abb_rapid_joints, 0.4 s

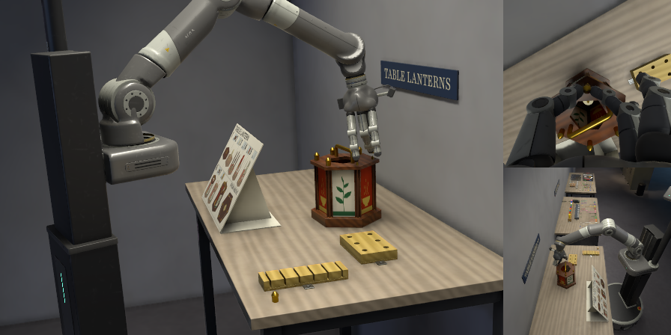R joints -2 44 -22 81 -3 57 103, 724 -169 227, 13 -14 -98, -74 -68 0, 11, tips 0 -19 175, 30 94 177, 0 15 177, -30 95 176. Torso joints 851. Base. Camera -483 -1592 614, 48 85 -23, 86 -50 -6
MoveAbsJ [-2.4,43.9,-21.9,80.7,-3.3,56.9,102.7], vmax, fine, tool0;
g_MoveTo 10.7;
Set_thumb [0.0,-18.6,175.4];
Set_index [30.3,94.2,176.7];
Set_middle [0.0,15.4,177.3];
Set_ring [-30.3,94.5,176.2];
Set_torso [850.6];
Set_base [0.0,0.0,0.0];

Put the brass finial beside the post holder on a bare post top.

MoveAbsJ [-2.3,44.8,-21.7,81.0,-2.6,55.4,103.0], vmax, fine, tool0;
g_MoveTo 0.0;
Set_thumb [0.0,-11.7,173.3];
Set_index [30.3,94.1,176.8];
Set_middle [0.0,4.8,173.5];
Set_ring [-30.3,94.6,176.1];
